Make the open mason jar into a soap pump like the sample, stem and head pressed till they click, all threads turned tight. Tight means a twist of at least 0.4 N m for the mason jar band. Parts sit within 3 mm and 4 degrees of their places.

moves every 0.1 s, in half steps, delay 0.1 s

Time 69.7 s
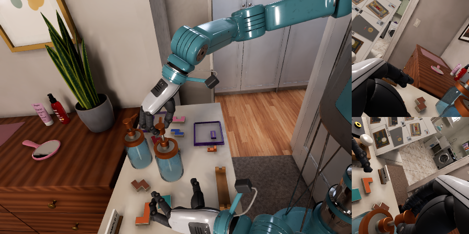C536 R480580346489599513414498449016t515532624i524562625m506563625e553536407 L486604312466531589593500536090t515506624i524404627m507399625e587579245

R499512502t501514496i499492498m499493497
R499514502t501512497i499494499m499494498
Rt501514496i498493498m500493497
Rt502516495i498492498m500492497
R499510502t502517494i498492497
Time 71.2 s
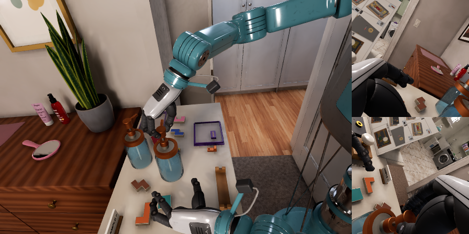C536 R480582345488598513414497449014t516532624i523561625m505562624e553538406 L486604313466531589593500536090t515506624i524404627m507399625e587579245

Rt503530487m501486494
Rt503529487i498485494m500488495
Rt503529488i498486495
hold
R497516501t504528488
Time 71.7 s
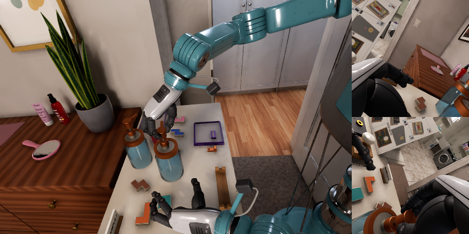C536 R480583345489599513414497449015t515532624i523561625m505562624e553538407 L486604313466531589593500536090t515506624i524404627m507399625e587579245

R499506504t503525490i498488496m501490496
R497496503t502518494i499491497m501492497
R497494501t501506498i500497499m500497499
Rt500499500i499500500m499500500
Rt500499500i499501500
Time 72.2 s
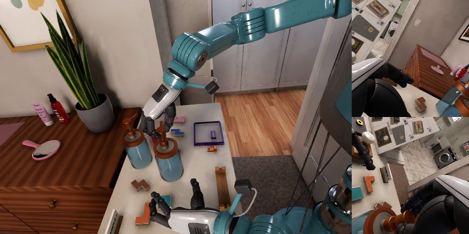C536 R480583346490599514414498449017t515531624i524562625m506563625e553538407 L486604312466531589593499536090t515506624i524404627m507399625e587579245

Rt500499500i499502500m500501500
Rt500499499i500502499m500502499
Rt500494500i500506500m500506500
Rt500493500i500508500m501509500
hold
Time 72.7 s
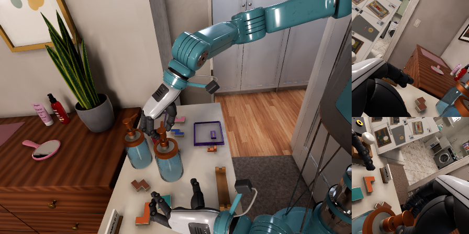C536 R480582346489599514414498449026t515526624i523566625m505567624e553538406 L486604312466531589593500536090t515506624i524404627m507399625e587579245

Rt500498500i501503500m501502500
R499500502498500499500
R499488504492500493500
R499476504485500489500t500502500i500498500
R499470504483500486500t500501500i499500500m500501500
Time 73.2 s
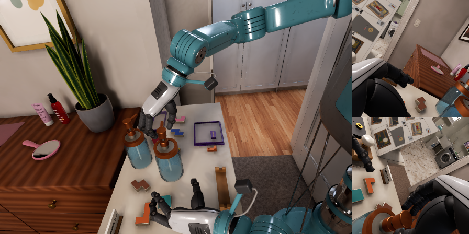C536 R480580346493599508414498449033t515523624i524571625m506571625e553537407 L486604312466531589593500536090t515506624i524404627m507399625e587579245

R501472504483500486500t501507500i499497500m500498500
R499482502t500502501m500497501
R499494502497500497500t500505500i500497500m500497500
Rt500499500i501499500m500499500
Rt500502500i500499500m500499500
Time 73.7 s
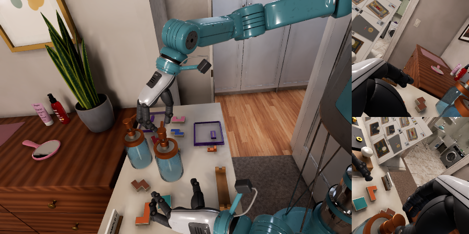C536 R480576346500600500414500449026t515527624i523568625m506569625e553536408 L486604313466531589593500536090t515506624i524404627m507399625e587579245

Rt500508498i500497499m500496499
Rt500504500i500496500m500496500
Rt500503500i500491500m500491500
Rt500500501i500492501m500492501
Rt500502500i500496500m500496500
Rt500503500i500497500m500497500
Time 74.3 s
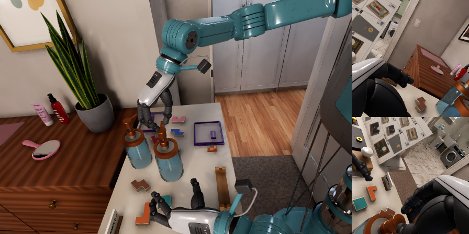C536 R480576346500600500414500449014t515532624i524560625m506561625e553536408 L486604313466531589593500536090t515506624i524404627m507399625e587579245

Rt500503500
Rt500503500
Rt500504499i500497499m500498499
Rt501511497i499494498m500494498
Rt499500500i500499500m500499500
R500502500t500505498i499498499m500498499
